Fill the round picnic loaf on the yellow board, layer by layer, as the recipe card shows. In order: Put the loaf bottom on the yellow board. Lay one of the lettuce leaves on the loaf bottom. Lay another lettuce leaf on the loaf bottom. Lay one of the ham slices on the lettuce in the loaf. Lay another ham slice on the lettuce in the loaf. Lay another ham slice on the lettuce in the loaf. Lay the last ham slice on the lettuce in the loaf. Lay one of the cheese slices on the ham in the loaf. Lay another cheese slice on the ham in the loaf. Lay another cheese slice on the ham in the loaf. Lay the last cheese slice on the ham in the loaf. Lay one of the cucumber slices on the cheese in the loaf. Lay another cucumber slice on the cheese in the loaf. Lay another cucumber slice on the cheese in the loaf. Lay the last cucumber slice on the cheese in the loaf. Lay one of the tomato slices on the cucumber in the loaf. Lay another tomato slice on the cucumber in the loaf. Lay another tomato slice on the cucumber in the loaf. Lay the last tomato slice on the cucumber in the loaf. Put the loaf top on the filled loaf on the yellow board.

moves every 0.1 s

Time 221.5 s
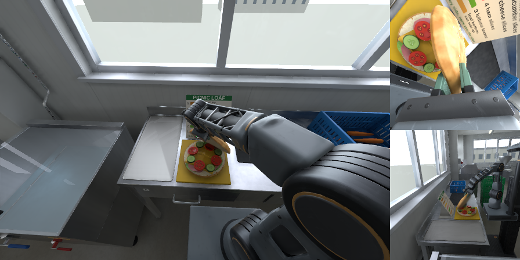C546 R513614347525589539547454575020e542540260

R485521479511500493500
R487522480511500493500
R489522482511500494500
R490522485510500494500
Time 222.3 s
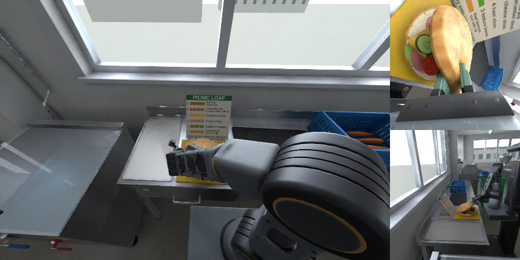C546 R505633334538568562536427557020e535540264

R495521493506500496500
R495520493506500496500
R496516494505500496500
R497512495504500497500
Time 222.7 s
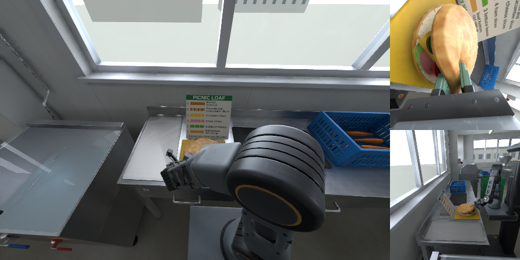C546 R503641331542560568532420551020e526543269

R499507497
hold
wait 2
R500500500500500500510
hold
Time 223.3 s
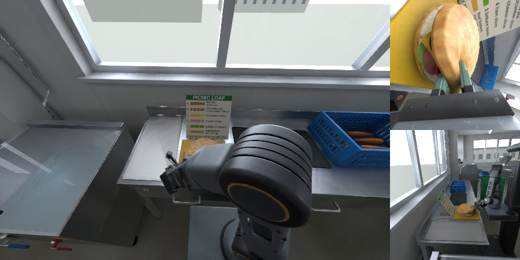C546 R503642331543559569531419550020e523543270

hold
hold
R500499501500500500515
R501495502
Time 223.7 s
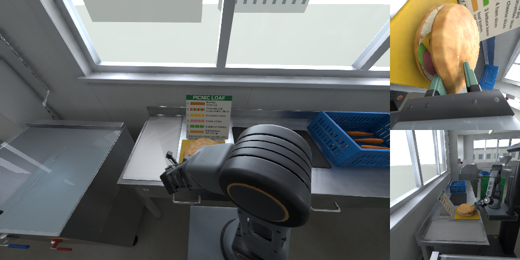C546 R503642331543559569531419550039e523543270

R501493502
R497498495
R492506487
R491511484
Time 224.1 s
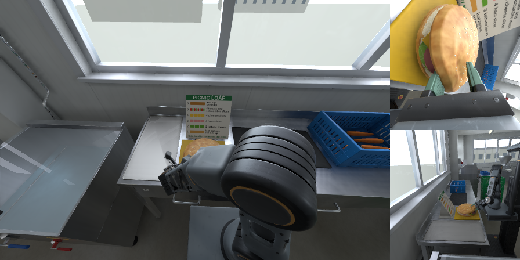C546 R502641329543558569531419550045e523543269

R491513486
R491514487
R491512486499501501500
R489502483498501501500
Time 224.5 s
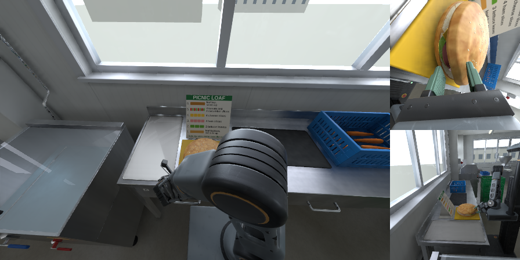C546 R498647322543559569532419550045e517545269

R488490481497500502500
R490475483493499504500
R493462488490500506500
R495456491488500508500
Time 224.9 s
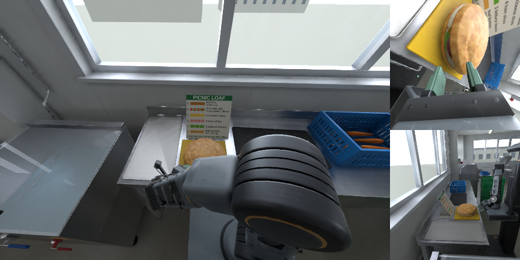C546 R493637315539567563536426557045e528542263

R495455492487500508540
R498456496486500508540
R502457503485500509540
R510462515483501511540
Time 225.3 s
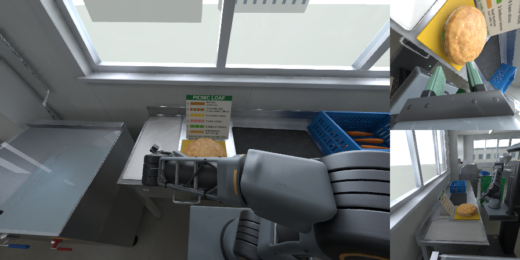C546 R492618313529584546544445571045e546540256

R517469526481501512540
R521474533481500512540
R522476534482499512532
R521477533483499511500
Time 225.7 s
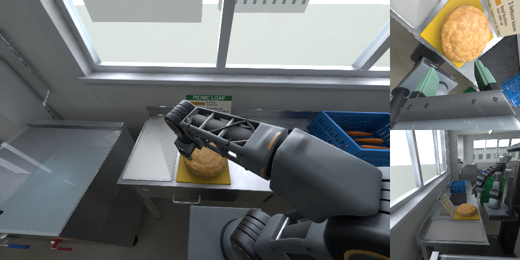C546 R500605326512597519552477582079e547540252

R520479531484500510500
R516484524487500508500
R511490516491500505500
R505495507496500502500
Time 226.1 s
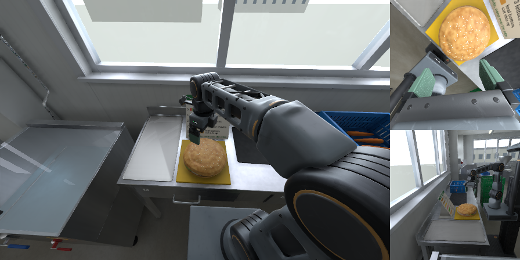C546 R507598337499600499554501584093e542540260

R501499502
hold
hold
hold
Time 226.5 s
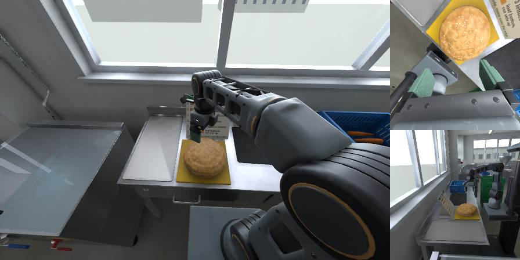C546 R507597338498600498553502584093e542540261

hold
R500500500
hold
hold
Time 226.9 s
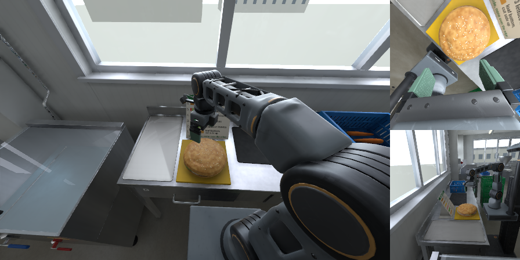C546 R507598338499600499553502584093e542540261

hold
hold
hold
hold
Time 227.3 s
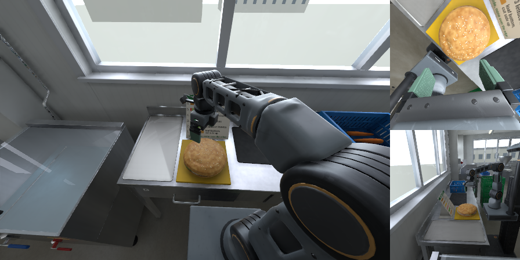C546 R507598338499600499553502584093e542540261

done
